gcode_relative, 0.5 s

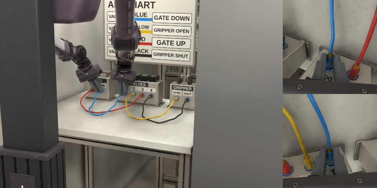R 639 -37 59, 32 13 -94, 11 98 17, 13. L 658 91 60, 29 -39 -88, 9 92 -38, 13. Base. Camera -1032 -573 478, 94 25 -24, 26 -97 1

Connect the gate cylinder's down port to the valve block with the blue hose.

T1 G91 G1 X13.3 Y-1.4 Z-0.4 A0.0 B-0.2 C0.1 S0.0
T2 G91 G1 X0.4 Y0.0 Z0.0 A0.0 B0.0 C0.0 S0.0
M100 (base) -0.2 0.0 -0.1
